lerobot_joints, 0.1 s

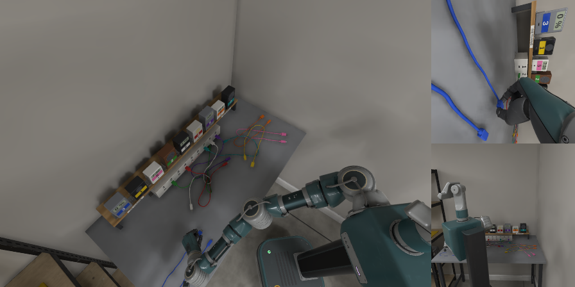R joints 55 3 -78 39 15 -102 68, 584 -159 28, -47 -52 -72, 74 -67 0, 3, tips 14 35 124, 15 62 125, 7 44 69, -10 40 61, -21 40 55. Torso joints 811. Base. Camera 526 45 1119, -6 -55 -83, -99 11 0
{"j1.pos": 55.4, "j2.pos": 3.0, "j3.pos": -77.9, "j4.pos": 39.0, "j5.pos": 14.8, "j6.pos": -102.4, "j7.pos": 68.2, "grip.pos": 3, "thumb_x.pos": 14.4, "thumb_y.pos": 35.4, "thumb_z.pos": 124.2, "index_x.pos": 15.2, "index_y.pos": 62.4, "index_z.pos": 125.5, "middle_x.pos": 6.7, "middle_y.pos": 43.7, "middle_z.pos": 69.0, "ring_x.pos": -10.1, "ring_y.pos": 39.9, "ring_z.pos": 61.4, "little_x.pos": -20.9, "little_y.pos": 40.0, "little_z.pos": 55.1, "t1.pos": 810.7, "forward.pos": 0.0, "left.pos": 0.0, "turn_left.pos": 0.0}

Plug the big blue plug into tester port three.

{"j1.pos": 57.0, "j2.pos": 9.8, "j3.pos": -79.3, "j4.pos": 49.6, "j5.pos": 13.7, "j6.pos": -101.1, "j7.pos": 62.4, "grip.pos": 0, "thumb_x.pos": 16.3, "thumb_y.pos": 46.9, "thumb_z.pos": 120.2, "index_x.pos": 17.2, "index_y.pos": 49.9, "index_z.pos": 121.5, "middle_x.pos": 6.7, "middle_y.pos": 43.7, "middle_z.pos": 66.1, "ring_x.pos": -10.1, "ring_y.pos": 40.0, "ring_z.pos": 59.3, "little_x.pos": -21.0, "little_y.pos": 40.1, "little_z.pos": 53.1, "t1.pos": 810.8, "forward.pos": 0.3, "left.pos": 0.0, "turn_left.pos": 0.0}
